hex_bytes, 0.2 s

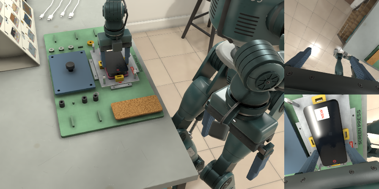R -71 782 971, 0 100 0, 96 0 29, 75. L 184 523 389, 0 100 0, -58 0 81, 110. Base. Camera 842, 2 70 72, 100 -3 0

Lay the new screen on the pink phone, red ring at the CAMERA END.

7F580682C7567A77F968F800800800800800800000800800800
